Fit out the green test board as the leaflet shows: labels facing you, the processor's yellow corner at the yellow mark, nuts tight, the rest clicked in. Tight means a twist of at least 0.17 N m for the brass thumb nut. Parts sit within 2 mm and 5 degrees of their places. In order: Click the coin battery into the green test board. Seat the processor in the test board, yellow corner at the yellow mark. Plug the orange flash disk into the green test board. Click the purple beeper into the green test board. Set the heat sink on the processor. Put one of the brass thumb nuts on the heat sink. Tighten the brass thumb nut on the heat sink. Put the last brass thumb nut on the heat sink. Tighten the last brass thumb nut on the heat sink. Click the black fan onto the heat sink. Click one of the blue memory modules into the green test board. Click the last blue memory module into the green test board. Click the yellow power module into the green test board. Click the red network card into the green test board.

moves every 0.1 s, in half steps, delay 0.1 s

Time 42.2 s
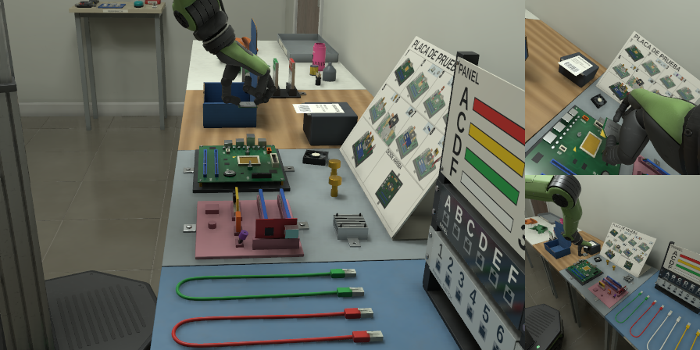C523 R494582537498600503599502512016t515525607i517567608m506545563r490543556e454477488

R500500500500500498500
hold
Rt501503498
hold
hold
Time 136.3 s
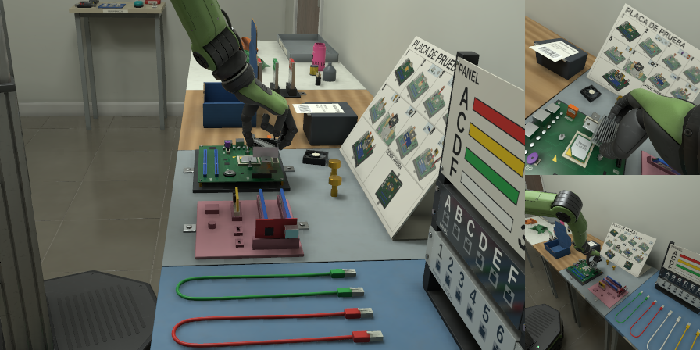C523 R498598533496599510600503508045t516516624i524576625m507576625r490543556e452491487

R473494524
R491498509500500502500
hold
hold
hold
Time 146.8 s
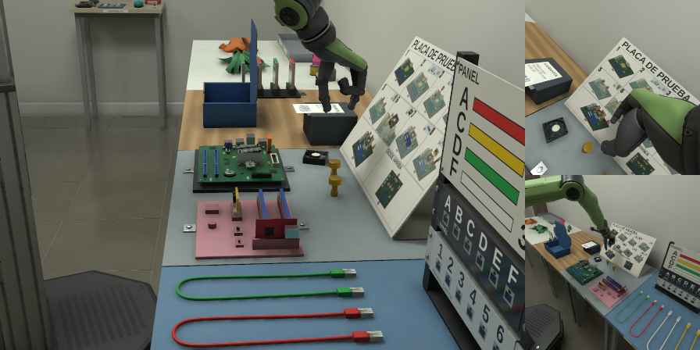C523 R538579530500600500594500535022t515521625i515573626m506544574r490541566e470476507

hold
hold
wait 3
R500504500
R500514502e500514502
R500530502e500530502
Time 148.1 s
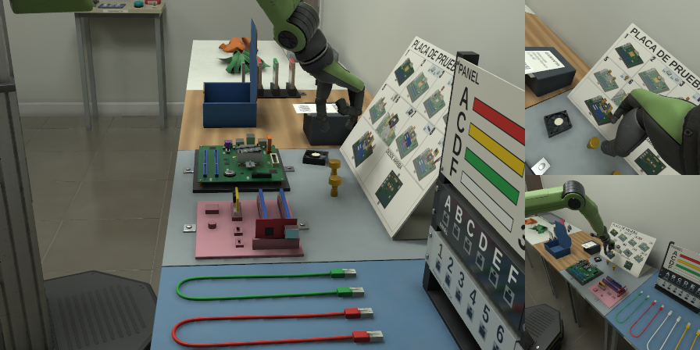C523 R538592530500600499594501534022t515521625i515573626m506544574r490541566e470489508

R500550500e502546502
R500550500e500546500
R502542502e495546495
R502526502e495534493
hold
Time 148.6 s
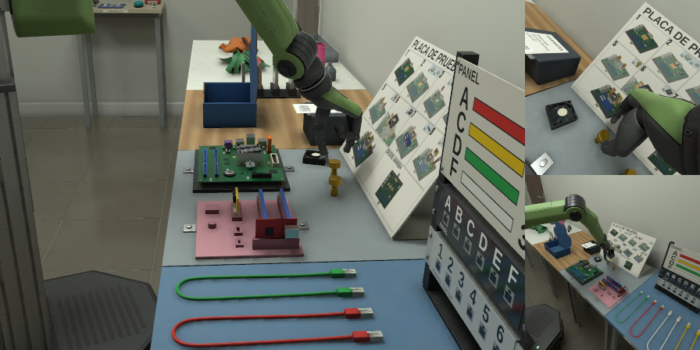C523 R538603530500600500594500535022t515521625i515573626m506544574r490541566e470501507

R500498500
hold
hold
hold
hold
hold
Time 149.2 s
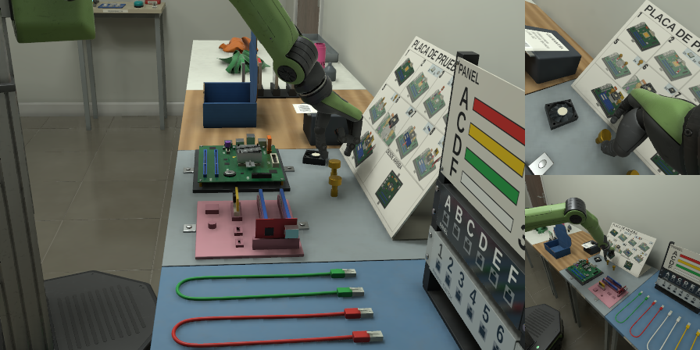C523 R538604530500600500594500535022t515521625i515573626m506544574r490541566e470501507

hold
R496500499
R496502497500498500500
hold
hold
hold
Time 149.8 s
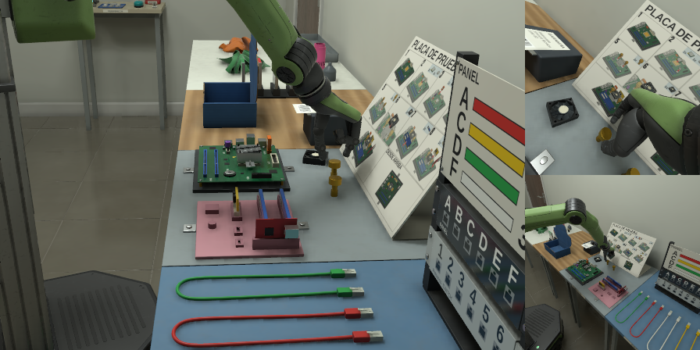C523 R537604530500600500593500536022t515521625i515573626m506544574r490541566e469501506

hold
R498500500
R498502500
R500504500
R500506500
R500508500
R500508500
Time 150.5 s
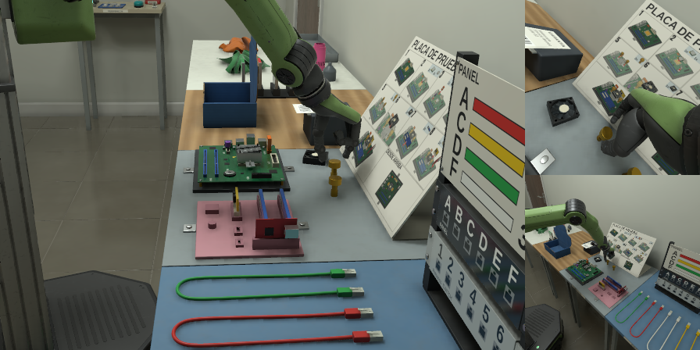C523 R537605530500600500593500536022t515521625i515573626m506544574r490541566e469502506

R500510502e500510500
R500508502e500510500
R500510500e500512498
R500508500e500508500
R500508500e500508500
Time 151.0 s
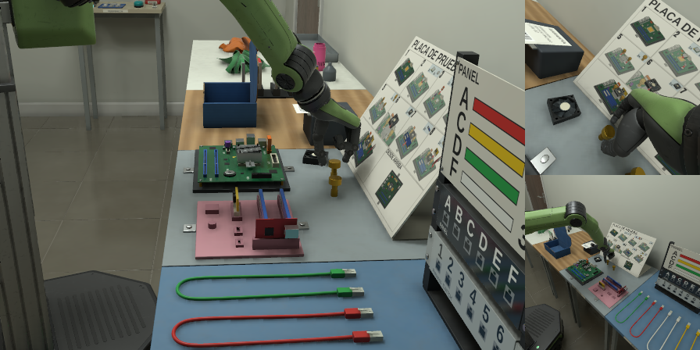C523 R537608530500600500593500536022t515521625i515573626m506544574r490541566e469505506

R500506500e500506500
R500504500e500504500
hold
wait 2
Rt500505500i500495500
hold
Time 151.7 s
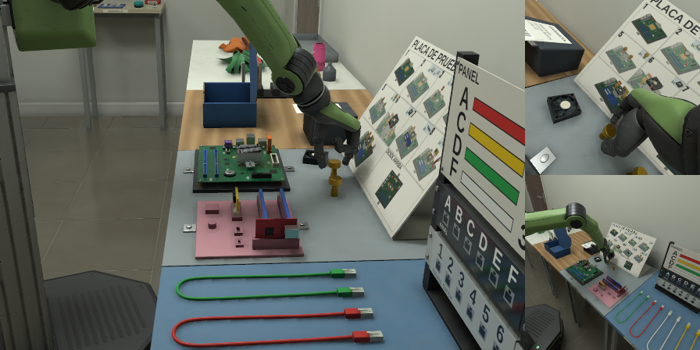C523 R537608530500600500593500536022t515521625i515573626m506544574r490541566e469506506

Rt500505500i500495500
Rt500505500i500494500
Rt500505500i500495500
Rt500505500i500494500
Rt500501499i500498499
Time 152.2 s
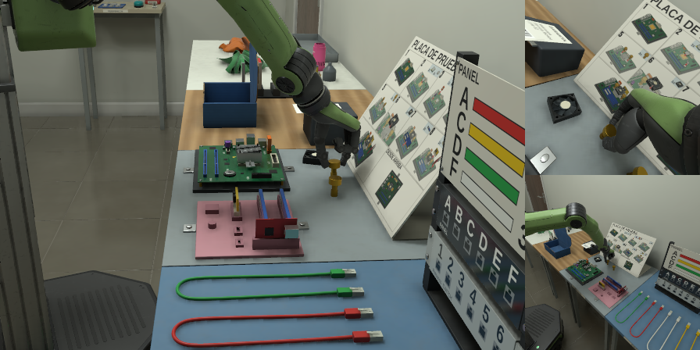C523 R537609530500600500593500536012t515528625i516565626m506544574r490541566e469506506

Rt500505498i500493498m500500499r500500499
Rt500510497i501489496m500500497r500500497
Rt501514496i502487496
Rm500500497r500500497
Rm500500497r500500497
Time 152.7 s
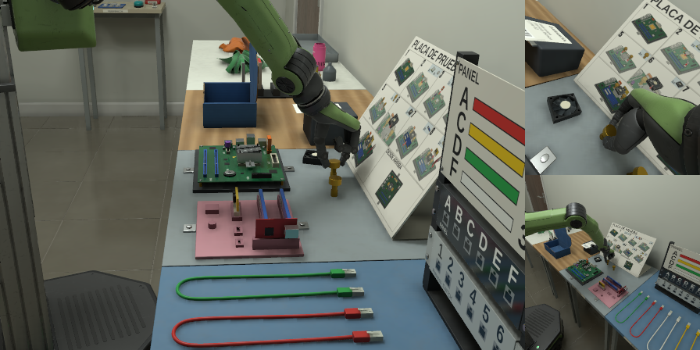C523 R537609530500600500593500536010t515529624i515563625m506544571r490541563e469506506

Rm500500497
Rm500500497r500500497
hold
Rm500500497r500501497
R500490500e500492500
R500476500e500478500
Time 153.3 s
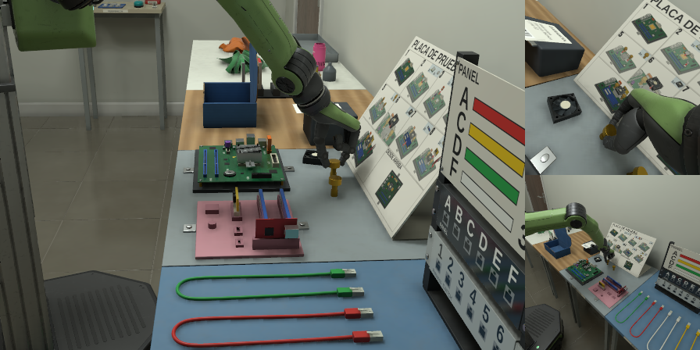C523 R537608530500600500593500536010t515529624i516563625m506544566r490541558e469505506

R498460502m500500497r500501498e500462498
R498448502e497454496
R498440500e493452493
R498442498e495452493
R498446498e497454496
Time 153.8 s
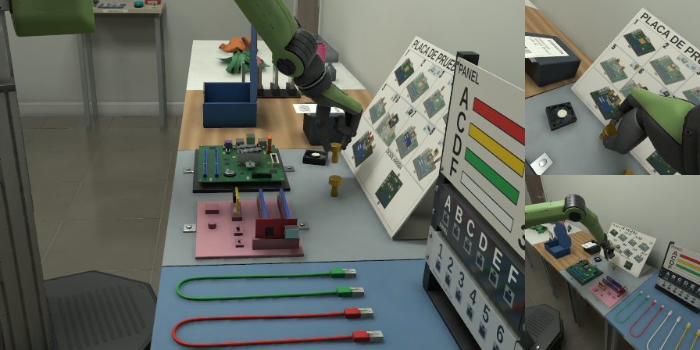C523 R537597530501600501593499536010t515529624i516563625m506544563r490542556e468494505

R498448500e500454498
R498448500e500454500
R496448501e500454500
R496450501e500454500
R496448501e500454500
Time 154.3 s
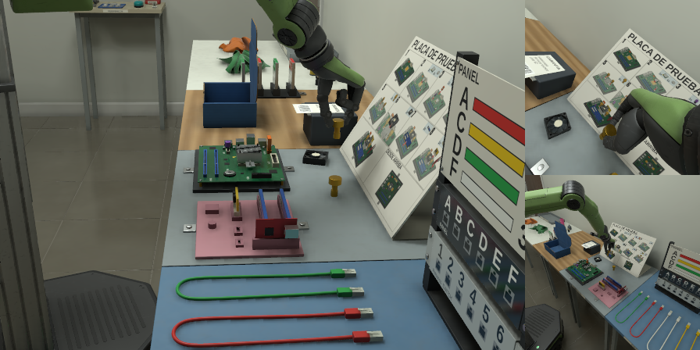C523 R537584530501600502593499536010t515529624i516563625m506544563r490542556e468481505

R498452500e502454502
R498462500e505454507
R498478500e505472507
hold
hold
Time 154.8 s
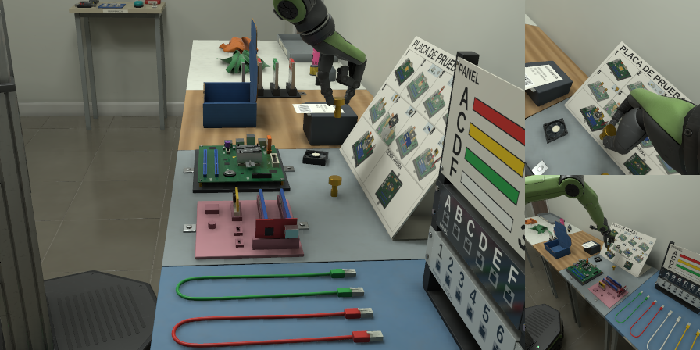C523 R537575530500600500593500536010t515529624i516563625m506544563r490542556e469472506

hold
hold
hold
R481512507500496500500
R461526511498494502500
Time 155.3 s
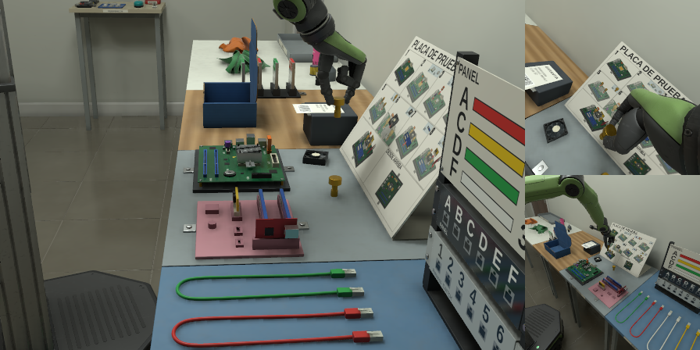C523 R536576530500600500593500536010t515529624i516563625m506544563r490542556e469473505

R438538518498490502500
R425542524498488502500
R417540531498486502500
R416536533499486504500
R414530536501486504500
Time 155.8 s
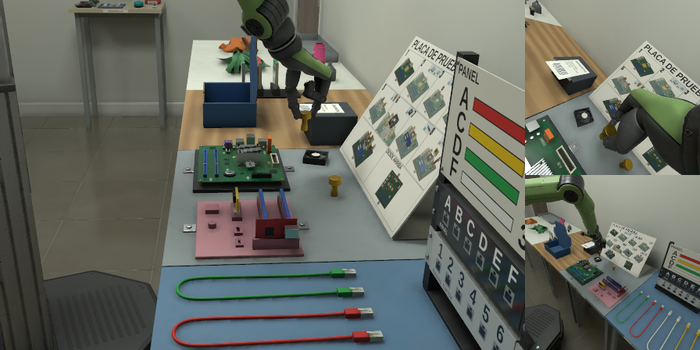C523 R517586537498600498589503546010t515529624i516563625m506544563r490542556e464478499

R412526538500486502500
R412520540500486502500
R414514540500486502500
R428508536500488500500
R447502529500490500500
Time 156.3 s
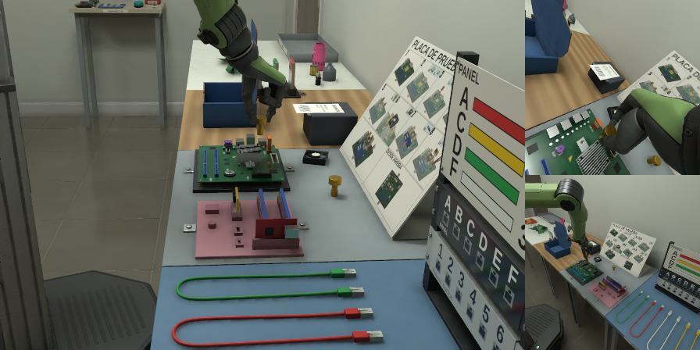C523 R496591546497600498583503556010t515529624i516563625m506544563r490542556e458484492

R472500516
hold
hold
R500500502
hold
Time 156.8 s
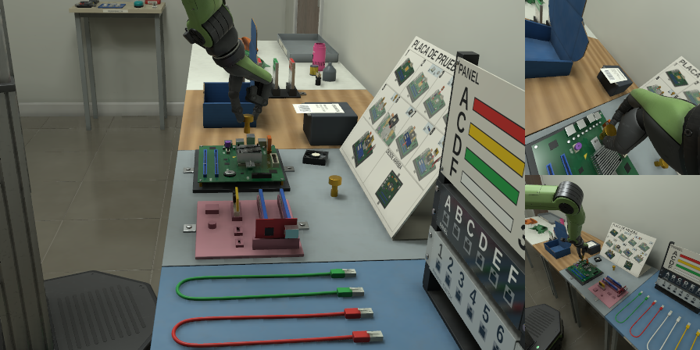C523 R492591548497600498581504558010t515529624i516563625m506544563r490542556e458484491

R500510502e500512500
R500524500e498526498
R500534500e500536498
R500532500e500532500
R500520502e500520500
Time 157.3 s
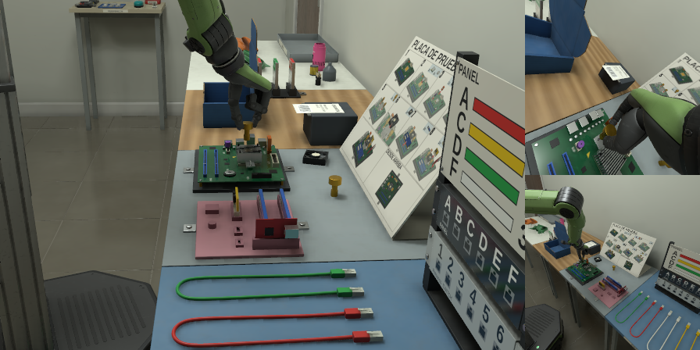C523 R492597548497600498581504558010t515529624i516563625m506544563r490542556e457490491

hold
hold
hold
hold
hold
hold
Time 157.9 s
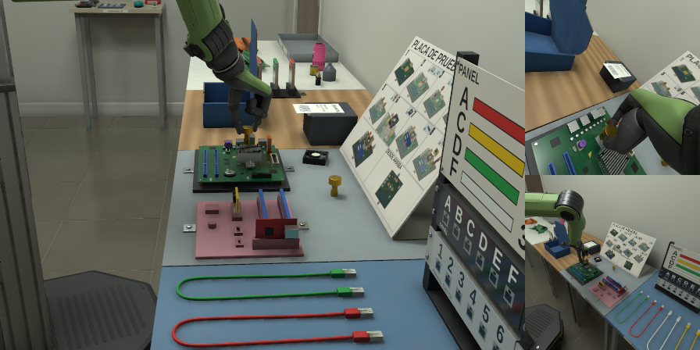C523 R492598548497600498581504558010t515529624i516563625m506544563r490542556e457491491

hold
R500498500502500498500
R502500498
hold
hold
hold
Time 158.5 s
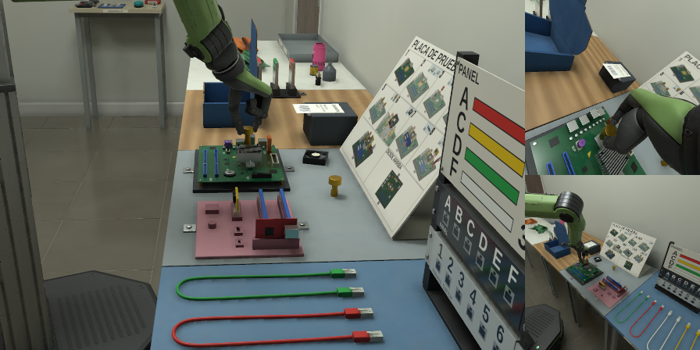C523 R492598548498600499581502558010t515529624i516563625m506544563r490542556e456492490

hold
R500498500
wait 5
R500502500t502512497m500501500r499501500
R500508500e496512497
R500514500e496516497
hold
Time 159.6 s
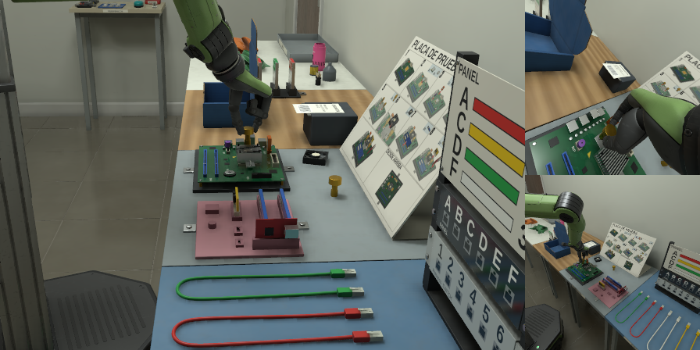C523 R492599548498600499581502558010t516529624i516563625m506545563r489543556e456494490

R500502502500500500500
hold
R498500500
hold
hold
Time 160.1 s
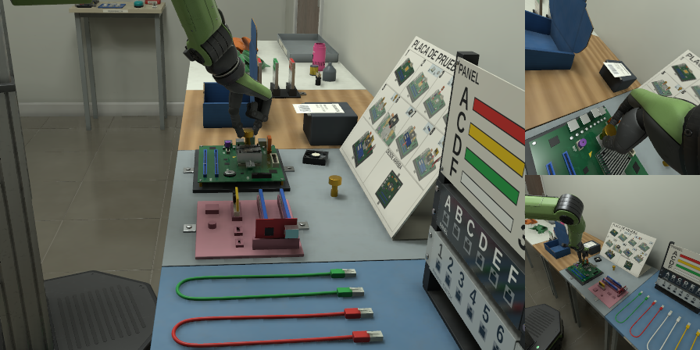C523 R492599548498600499581502558010t516529624i516563625m506545563r489543556e456494490

hold
hold
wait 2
R500504502
R500506502
hold
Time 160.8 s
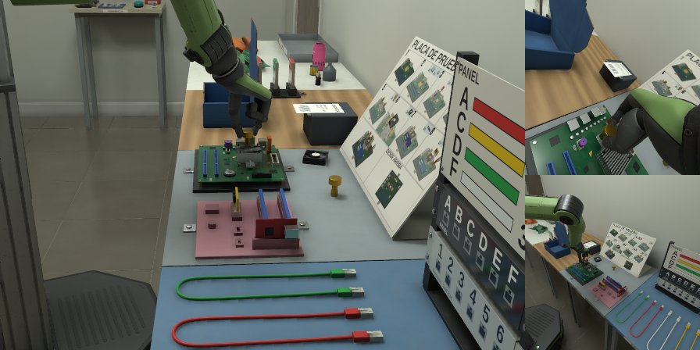C523 R492600548498600499581502558010t516529624i516563625m506545563r489543556e456495490

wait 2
Rt501507498i501494498m500500501r500500501
Rt500496500i500504500m500500502r500499502
Rt498495500i501505500m500500503r500499503
Rt493497500i506503500m500500503
R500500500t488502500i512498500r500500502
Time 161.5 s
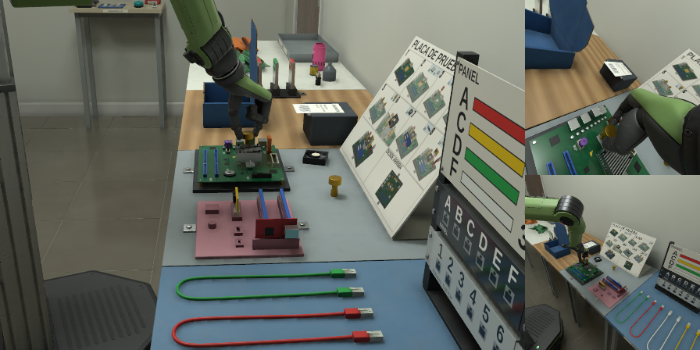C523 R492600548498600499581502558016t515525624i516567625m506545565r489542558e456495490

Rt486506500i514494500m500500502
Rt490508500i510493500r500500501
Rt498509500i502491499m500500502r500500501
Rt507512499i495488497
Rt511514498i492486496r500500501
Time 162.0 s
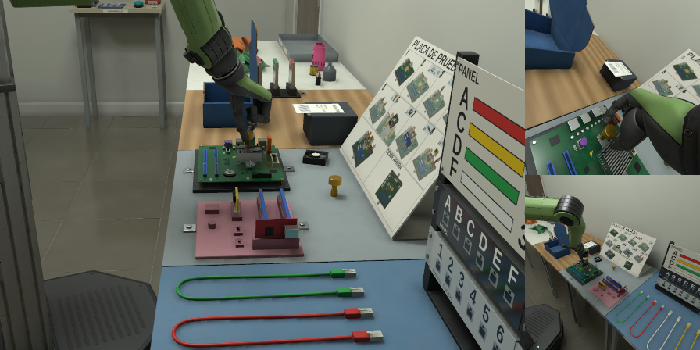C523 R492600548498600499581502558003t501533624i530558625m506545568r489542560e456495490

Rt512509499i494490497
hold
Rt512508498i494491496m500500501r500500501
Rt513510497
Rt513511496i493490495
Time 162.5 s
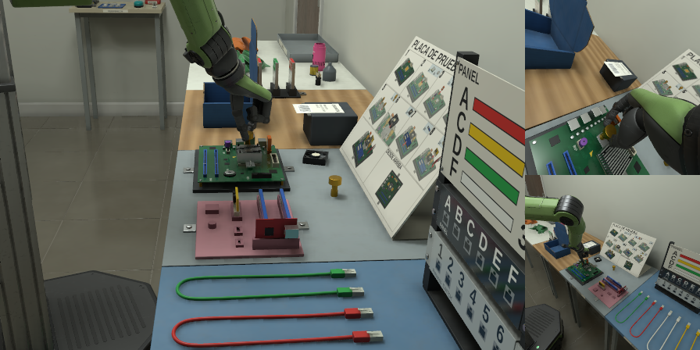C523 R492600548498600499581502558004t505532625i526558625m506545569r489542561e456495490

Rt513512496i494489495
Rt512513495i494489495
Rt511514495i496487495
Rt509515495
Rt504499500i498502500
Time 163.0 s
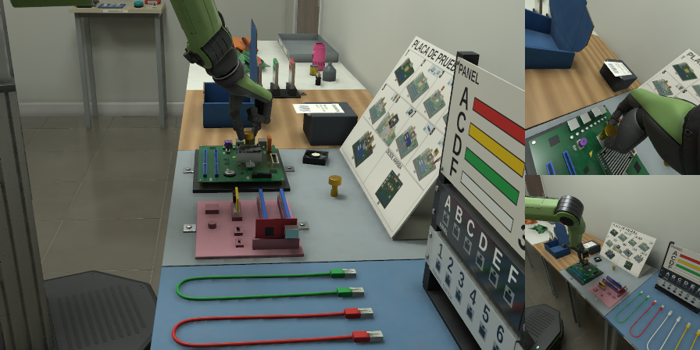C523 R493600548498600499581502558010t515529624i517562625m506545570r489543562e456495490

Rt502496500i498505500
Rt501496500i499505500
Rt496497500i503503500
Rt489500500i510500500
Rt484505500i514495500
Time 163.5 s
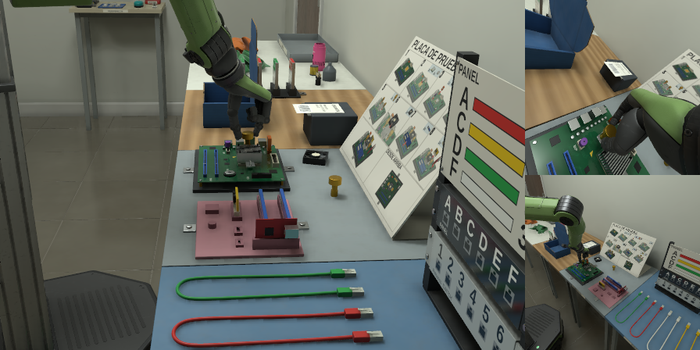C523 R492600548498600499581502558017t515524624i517567625m506545570r489543562e456495490

Rt485508500i513493500
Rt494509499i506492499
Rt504512499i498489498
Rt511514498i493486496
Rt512509499
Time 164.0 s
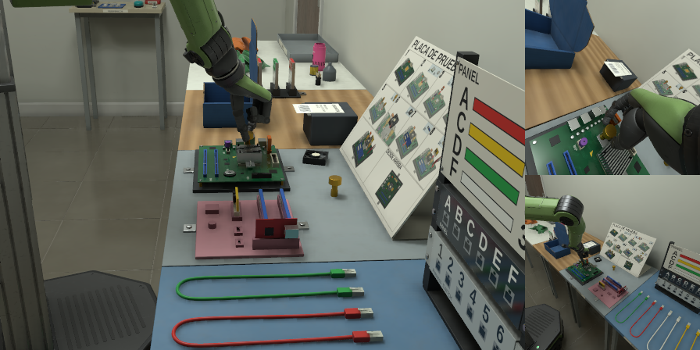C523 R492600548498600499581502558002t502534624i529557624m506545570r489543562e456495490

Ri494491497
Rt512508498
Rt512509498i493491496
Rt513510497
Rt513511496i493490495
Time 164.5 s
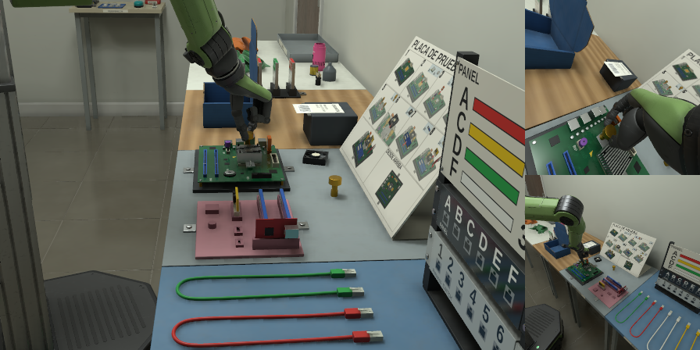C523 R492600548498600499581502558005t505532624i525559625m506545570r489543562e456495490

Rt513513496i494489495
Ri495488495
Rt510515496
Rt505500499i498501500
Rt503498499i498503500
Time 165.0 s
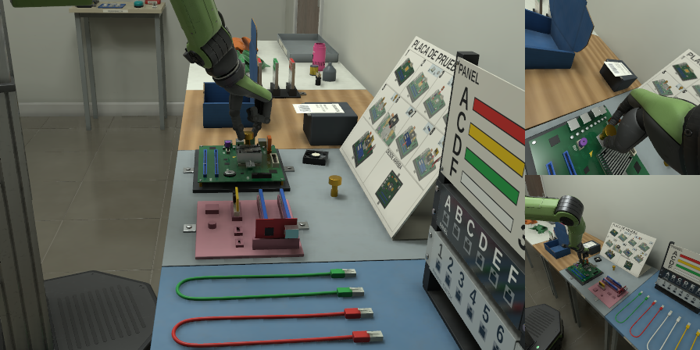C523 R493600548498600499581502558010t515529625i516563625m506545570r489543562e456495490

Rt502496499i498505500
Rt499497500i501504500
Rt492499500i507501500
Rt486503500i513497500
Rt484507500i514493500
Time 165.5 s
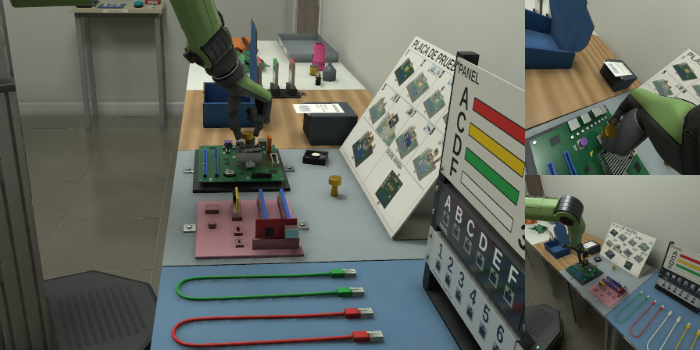C523 R492600548498600499581502558016t513525624i519567625m506545570r489543562e456495490

Rt490508500i509492500
Rt500510500i501490499
Rt508513499i494487497
Rt511514498i493486495
Rt512509499i494490496
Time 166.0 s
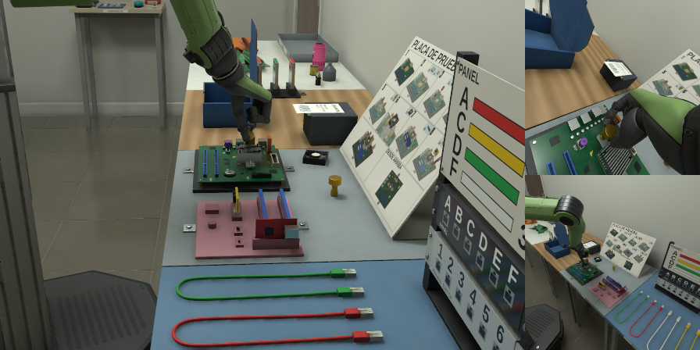C523 R492600548498600499581502558002t502534624i529557625m506545570r489543562e456495490

Ri494491496
Rt512508498
Rt513509497i494490495
Rt513511496i493490495
Rt513512496
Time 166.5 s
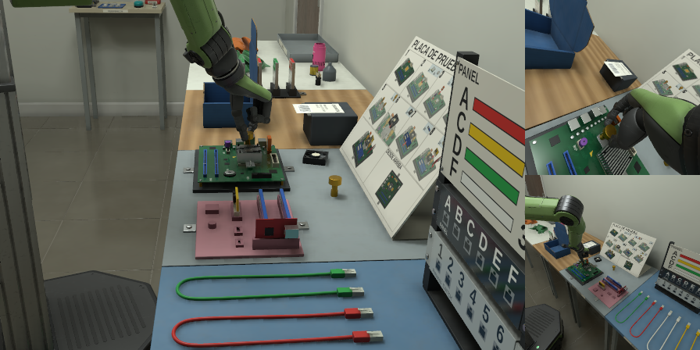C523 R492600548498600499581502558006t506531625i525560625m506545570r489543562e456495490

Rt512513495i494488495
Rt510515495
Rt508515495i498486496
Rt503499500i498502500
Rt502496500i499505500
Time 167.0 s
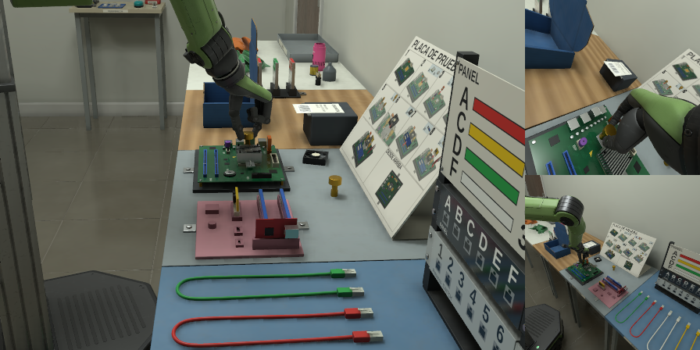C523 R493601548498600499581502558010t517529624i515563625m506545570r489543562e456495490

Rt500495500
Rt494497500i505503500
Rt487501500i511499500
Rt484506500i515495500
Rt488508500i512492500
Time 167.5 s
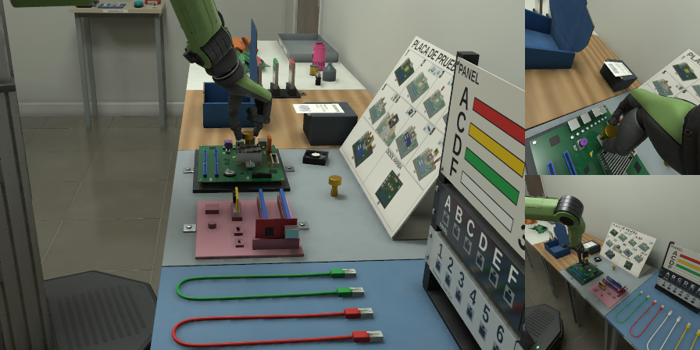C523 R492600548498600499581502558016t509525625i523567625m506545570r489543562e456495490

Rt496509499i504491499
Rt505512499i496488498
Rt510514498i492486496
Rt512509499i494490497
hold
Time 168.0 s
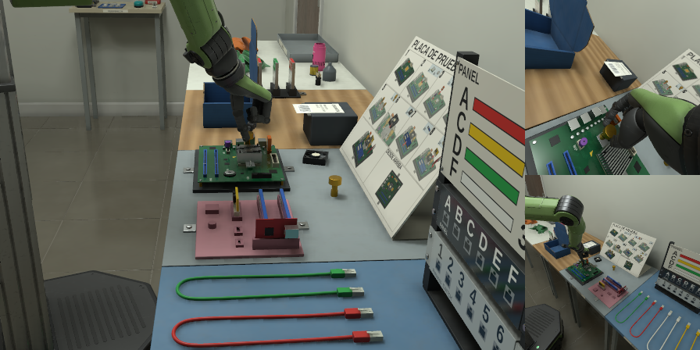C523 R492600548498600499581502558002t502534624i528557625m506545570r489543562e456495490

Rt512508498i494491496
Rt512509497
Rt513510497i493490495
Rt513512496i494490495
Rt512513496i494489495
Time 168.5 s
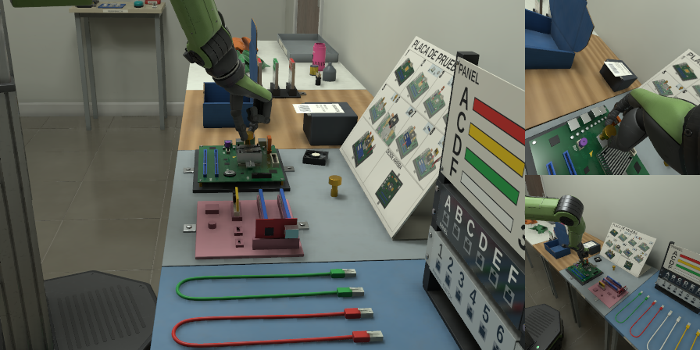C523 R492600548498600499581502558007t508530624i523560625m506545570r489543562e456495490

Rt511514495i496488495
Rt509515495
Rt504500500i497501500
Rt502497500i498504500
Rt502496500i499505500
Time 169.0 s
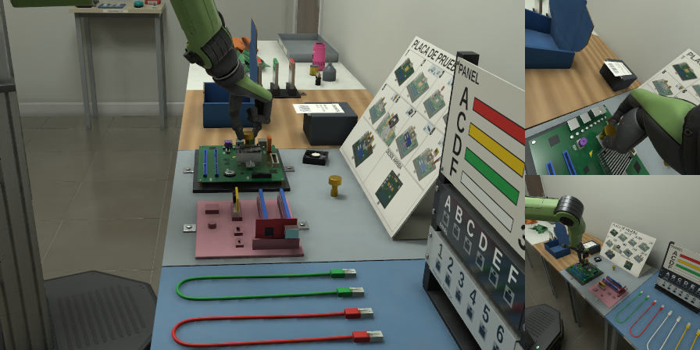C523 R492600548498600499581502558012t516528625i516564625m506545570r489543562e456495490

Rt497497500i502503500
Rt491499500i509501500
Rt485504500i514496500
Rt485507500i514493500
Rt492509499i507492499
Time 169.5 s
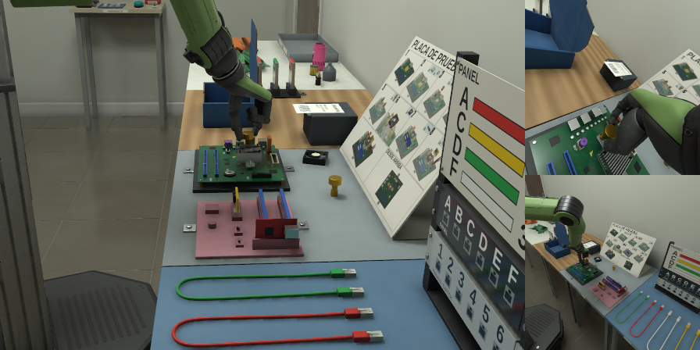C523 R492600548498600499581502558014t506526625i526566625m506545570r489543562e456495490

Rt502511499i499489498
Rt509514498i493487496
Rt511513498i493487496
Rt511508499i494491497
Rt512508499
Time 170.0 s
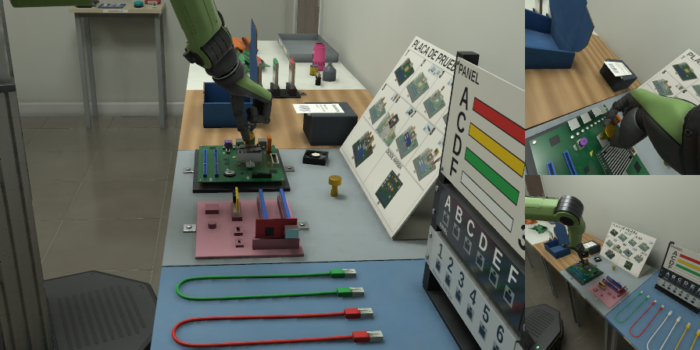C523 R492600548498600499581502558001t503535624i528557625m506545570r489543562e456495490

Rt512508498i494491496
Rt512510497i494491496
Rt513511496i494490495
Ri494489495
Rt512513496
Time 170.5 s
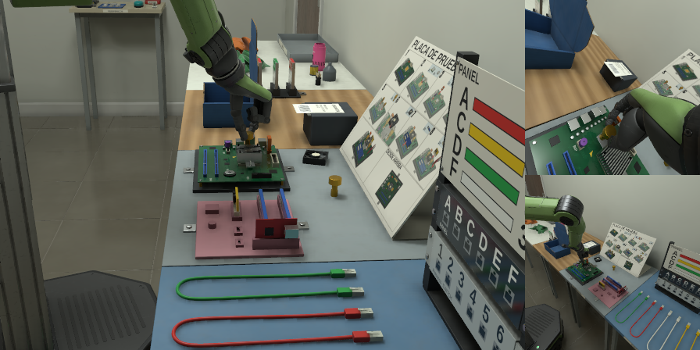C523 R492600548498600499581502558008t508530624i523561625m506545570r489543562e456495490

Ri496488496
Rt509515496
Rt502498499i499503500
Rt500495499i500505500
Rt498496500i502505500
